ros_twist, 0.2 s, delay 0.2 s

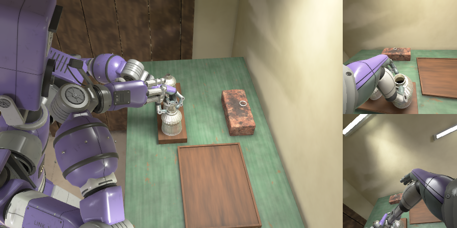R 359 90 491, 8 87 -49, 100 -7 4, 96, tips 15 -12 123, 21 106 124, 4 106 125, -13 107 122. L 420 339 128, 25 -40 -88, -85 -52 0, 24, tips 16 -19 107, 17 -73 108, 6 -44 67, -10 -41 60. Base. Camera 495 -559 1060, -6 69 -72, 100 8 -1

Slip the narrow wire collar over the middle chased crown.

right_twist: {linear: {x: 0.000, y: 0.000, z: 0.000}, angular: {x: 0.00, y: 0.00, z: 0.00}}
right_gripper: {position: 0.096}
right_thumb: {thumb_x: 0.000, thumb_y: 0.000, thumb_z: 0.000}
right_index: {index_x: 0.000, index_y: 0.000, index_z: 0.000}
right_middle: {middle_x: 0.000, middle_y: 0.000, middle_z: 0.000}
right_ring: {ring_x: 0.000, ring_y: 0.000, ring_z: 0.000}
left_twist: {linear: {x: -0.001, y: 0.001, z: 0.040}, angular: {x: 0.00, y: -0.02, z: 0.01}}
left_gripper: {position: 0.031}
left_thumb: {thumb_x: -0.005, thumb_y: 0.009, thumb_z: 0.000}
left_index: {index_x: -0.005, index_y: -0.014, index_z: -0.005}
left_middle: {middle_x: 0.000, middle_y: 0.005, middle_z: 0.028}
left_ring: {ring_x: -0.004, ring_y: 0.007, ring_z: 0.024}
cmd_vel: {linear: {x: 0.000, y: 0.000}, angular: {z: 0.00}}
